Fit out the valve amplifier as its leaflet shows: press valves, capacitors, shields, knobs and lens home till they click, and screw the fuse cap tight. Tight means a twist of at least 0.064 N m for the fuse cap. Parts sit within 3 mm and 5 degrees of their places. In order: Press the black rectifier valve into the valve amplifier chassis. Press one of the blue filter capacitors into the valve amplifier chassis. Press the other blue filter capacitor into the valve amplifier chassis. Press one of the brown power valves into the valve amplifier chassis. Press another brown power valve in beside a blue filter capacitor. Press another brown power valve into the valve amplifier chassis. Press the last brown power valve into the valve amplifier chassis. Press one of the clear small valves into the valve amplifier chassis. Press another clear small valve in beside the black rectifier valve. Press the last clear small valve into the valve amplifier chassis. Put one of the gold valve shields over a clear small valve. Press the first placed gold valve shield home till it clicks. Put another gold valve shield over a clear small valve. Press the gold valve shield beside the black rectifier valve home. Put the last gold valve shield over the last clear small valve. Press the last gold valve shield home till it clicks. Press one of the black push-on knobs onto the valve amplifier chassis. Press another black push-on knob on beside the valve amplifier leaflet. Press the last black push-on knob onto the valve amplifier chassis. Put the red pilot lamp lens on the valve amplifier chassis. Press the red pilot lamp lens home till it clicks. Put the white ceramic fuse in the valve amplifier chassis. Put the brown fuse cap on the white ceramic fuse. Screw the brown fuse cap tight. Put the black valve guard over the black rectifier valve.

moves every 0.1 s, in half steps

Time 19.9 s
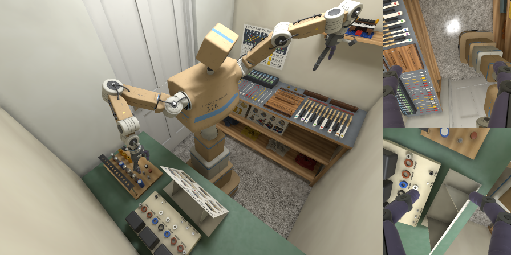C548 R419716388501600500533499594068t500453646i500538647e401621433 L663627475500600500421500438126t500575646i500426647e608596492

R424582536499468503500t500508500i500488500
R420582537499468503500t500508500i500495500
R419580540499468503500t500511500i500495500
R418576541498470501500t500512500
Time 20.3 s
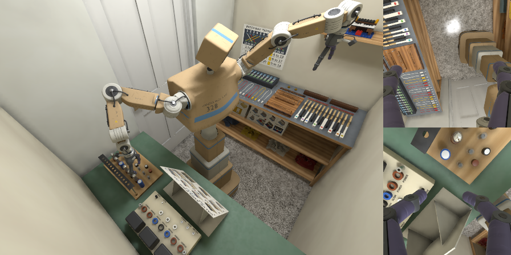C548 R402734395501600501510499599048t500465646i500529647e397629437 L663627475500600500421500438126t500575646i500426647e608596492

R417574544498472501500t500505499i500490498
R418574547499472503500t500501500i500499500
R423572547499474503500t500503500
R426572545498476501500e489548510
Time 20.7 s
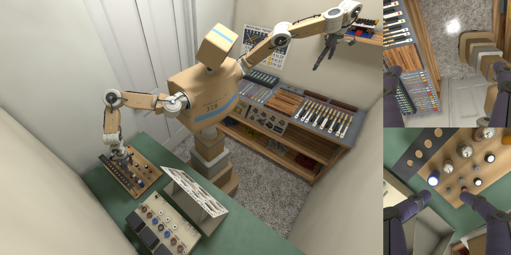C548 R386750404501600501491499600040t500470646i500526647e395637439 L663627475500600500421500438126t500575646i500426647e608596492

R435568544498480501500
R446562540499482503500
R460548531499486503500
R470536524499490503500
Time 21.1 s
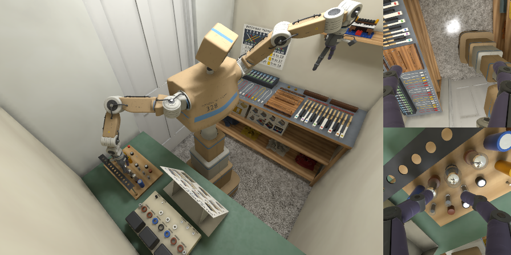C548 R375762411501600501479500598038t500472646i500527647e393646439 L663627475500600500421500438126t500575646i500426647e608596492

R479524517
R489512510498496501500
R496504506
hold
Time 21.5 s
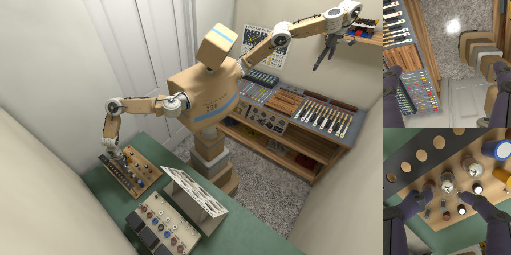C548 R373765413500600500477500597038t500472646i500527647e393650439 L663627475500600500421500438126t500575646i500426647e608596492

hold
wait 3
R499494503
hold
R502496504
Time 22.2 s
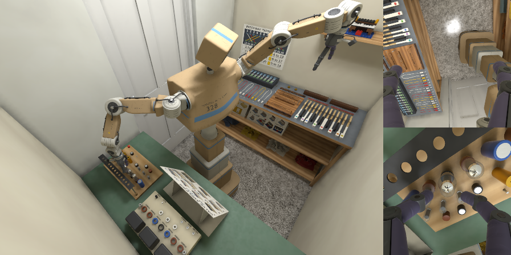C548 R373765413500600500477500597038t500472646i500527647e393649439 L663627475500600500421500438126t500575646i500426647e608596492

hold
hold
R501508502
R504520503
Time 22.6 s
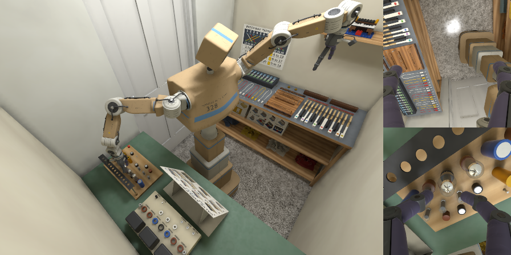C548 R373766413500600500477500597038t500472646i500527647e393650439 L663627475500600500421500438126t500575646i500426647e608596492

R504530503
R502532504t500505500i500495500
R502526504
R502514504t500505500i500494500
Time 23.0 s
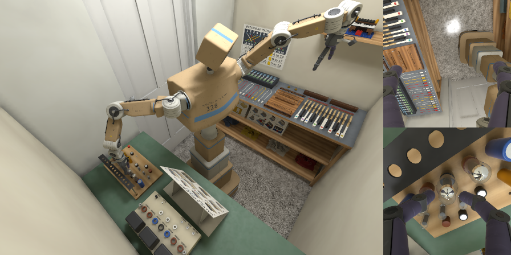C548 R374772413500600500477500597032t500476646i500524647e393655438 L663627475500600500421500438126t500575646i500426647e608596492

R502504504t500505500i500494500
R501500502t500505500i500494500
Rt500505500i500494500
Rt500507498i500489496
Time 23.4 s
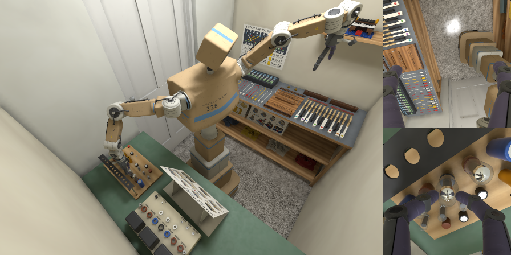C548 R374773413500600500477500597022t500481646i500520647e393656437 L663627475500600500421500438126t500575646i500426647e608596492

Rt500521490i500468483
Rt500534480i500452466
R502494504t500537476i500449461
R502482504t500537477i500449461
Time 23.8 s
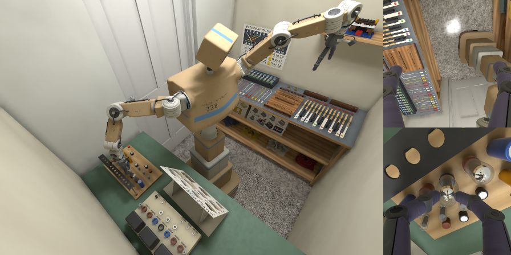C548 R374773413500600500477500597018t500483645i500518646e393656437 L663627475500600500421500438126t500575646i500426647e608596492

R500464504t500534479i500451464
R499434503t500529485i500456472e502448517
R501408502t500523489i500463479e506428521
R504394500t500520491i500467483e512418519
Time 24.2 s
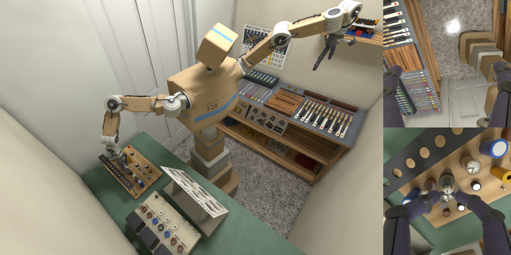C548 R374758413500600500477500597019t500483645i500518646e393646441 L663627475500600500421500438126t500575646i500426647e608595492

R512390496t500524488i500462478e517416516
R532406480500502500500t500528485i500457473e519422497
R556428461t500532482i500454469e518434478
R576462442t500535479i500450463
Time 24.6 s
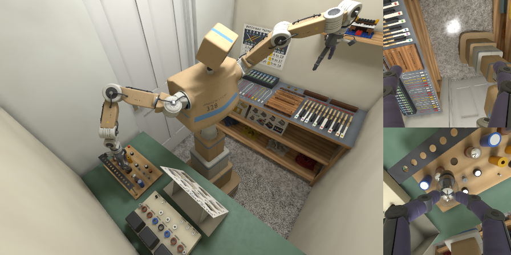C548 R382741407499600500477500597018t500483645i500518646e397630441 L663627475500600500421500438126t500575646i500426647e608596492

R586486431t500536477i500449460
R585504424t500534479i500451464
R579510425t500529484i500456472
R578512423t500523489i500463479e498530428
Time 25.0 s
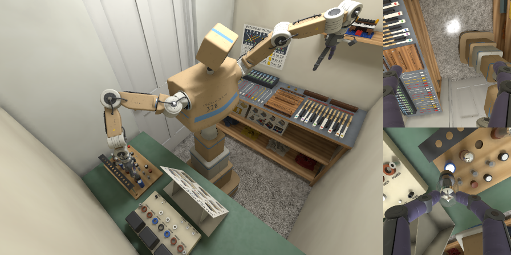C548 R399742391499600500478500597018t500483645i500518646e397630429 L663627474500600500421500438126t500575646i500426647e608596492

R576512420t500517493i500470486e499536427
R575510416i500472487e504542422
R570510412t500517493
R564512413
